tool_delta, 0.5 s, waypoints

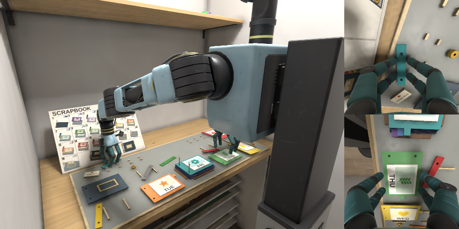R 259 428 845, -1 100 0, -61 0 79, 72, tips 19 -44 131, 19 44 131, -19 44 131, -19 -44 131. L -299 472 802, 6 99 -12, 83 -12 -55, 20, tips 19 18 131, 19 -18 131, -19 -17 131, -19 18 131. Base. Camera 501, 0 29 96, 100 1 0

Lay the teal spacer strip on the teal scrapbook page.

R500500500500500500501t500500501i500500500m500500500r500500500 L500500501500500500489t500494500i500505500m500505500r500495500 B500500500
